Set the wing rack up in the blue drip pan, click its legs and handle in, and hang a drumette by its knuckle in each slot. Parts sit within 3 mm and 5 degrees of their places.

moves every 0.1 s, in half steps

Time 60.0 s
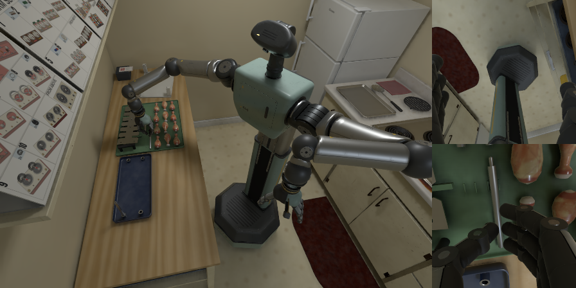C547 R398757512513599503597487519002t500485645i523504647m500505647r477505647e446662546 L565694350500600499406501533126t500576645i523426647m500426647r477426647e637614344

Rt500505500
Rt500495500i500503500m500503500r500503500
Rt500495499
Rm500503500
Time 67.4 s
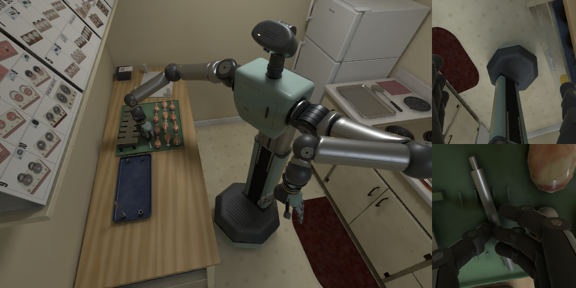C547 R396771511512599502597488519000t500478645i523505645m500494639r477495640e445668541 L565694350500600499406500533126t500576645i523426647m500426647r477426647e637614344

Rt500496501i500504501m500505503r500505503
Ri500504501r500505503
Rm500505503
Rt500501500i500504501m500505503r500505503
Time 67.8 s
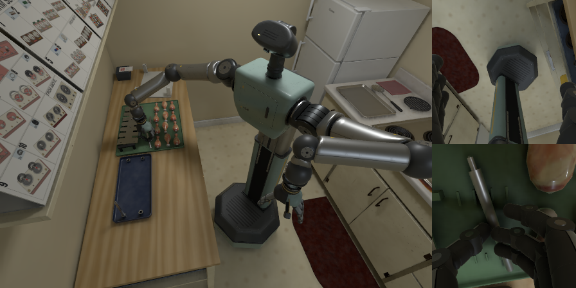C547 R397771511512599502597487519000t500476645i523509646m500493638r477494639e445668541 L565694350500600499406500533126t500576645i523426647m500426647r477426647e637614344

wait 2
Rt500502500i500502500
Rt500503499
Rt500504499r500505503
Rt500505498m500505503
R507508504t500506498m500512506r500512506
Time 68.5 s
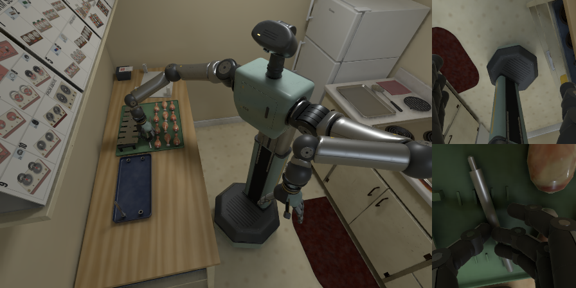C547 R397771511512599502597488519000t500477645i523513646m500494637r477495638e445668541 L565694350500600499406501533126t500576645i523426647m500426647r477426647e637614344

R507496504500500500500
R510480503501500503500t500505499m500512506r500512506
R511452504501500505500t500503500m500512506r500512506
R509430505500500507500t500499501m500507504r500512505
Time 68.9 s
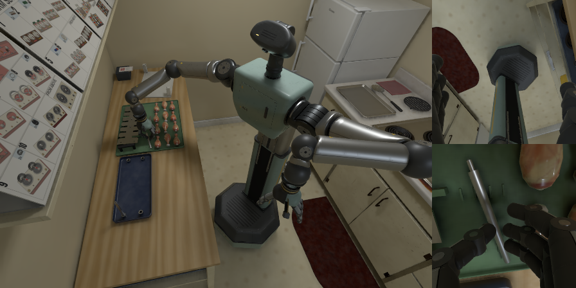C547 R397764512509600502598490519008t500482644i523513646m500508644r477507645e447665546 L564693350500600499406501533126t500576645i523426647m500426647r477426647e637614345

R505436503499500506500t500496501m500506503
R504456500498500503500t500496501m500504502r500505502
R503478499499500502500r500501500
hold
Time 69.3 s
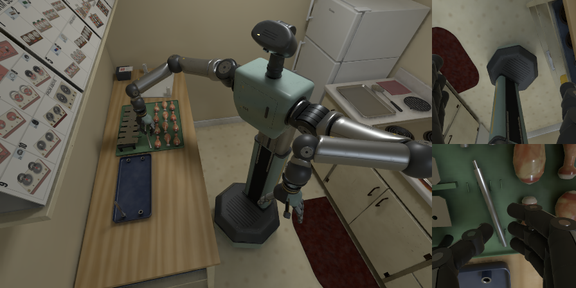C547 R398757512507600501598493519016t500478645i523513646m500512647r477513647e449660551 L565694350500600499406501533126t500576645i523426647m500426647r477426647e637614345

Rm500501500
Rt500499500
R503500499t500502500i500505500m500506500r500505500
R503504499499496502500
